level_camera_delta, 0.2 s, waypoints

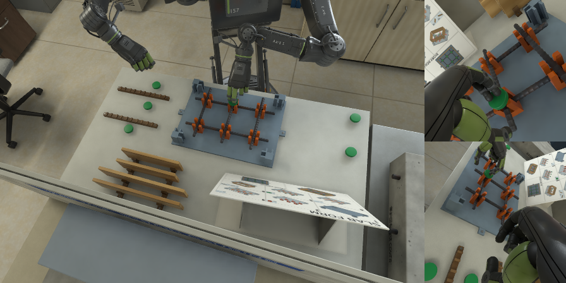R -323 723 677, 0 100 0, 90 0 -43, 12, tips 17 28 106, 17 67 108, 7 43 74, -10 40 66, -21 39 60. L 12 833 618, -2 100 -5, 28 5 96, 48, tips 15 -15 124, 24 -78 125, 6 -78 124, -10 -41 64, -22 -39 58. Base. Camera 916, -8 89 44, 100 9 0

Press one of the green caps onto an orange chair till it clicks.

R499501498500500500500t500500500i500500500m500500500r500500499l500500500 L502519503506500497501t500500500i501500501m500499501r500500502l500500501 B500500500
